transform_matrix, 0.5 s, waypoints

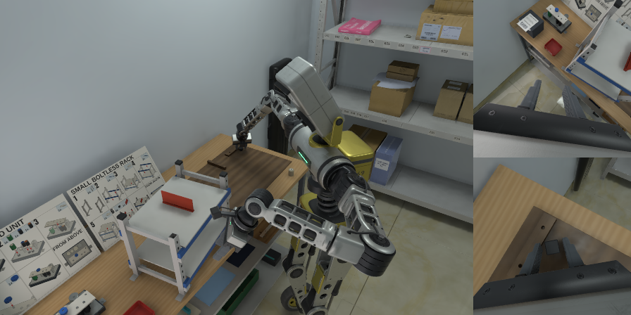R 142 -768 833, -7 -49 -87, -99 12 0, 41. L 491 281 1183, 51 -18 -84, -34 -94 0, 43. Base. Camera 595 955 1943, -20 -81 -55, -97 26 -3
right matrix: -0.106 -0.992 -0.066 0.142 -0.862 0.124 -0.492 -0.768 0.496 0.005 -0.868 0.833; gripper: 0.041
left matrix: 0.790 -0.340 0.510 0.491 -0.286 -0.940 -0.184 0.281 0.543 -0.001 -0.840 1.183; gripper: 0.043
base: 0.000 0.000 0.000

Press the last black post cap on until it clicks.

right matrix: -0.105 -0.992 -0.066 0.142 -0.862 0.124 -0.492 -0.768 0.496 0.005 -0.868 0.832; gripper: 0.001
left matrix: 0.790 -0.337 0.513 0.491 -0.283 -0.942 -0.182 0.281 0.544 -0.002 -0.839 1.183
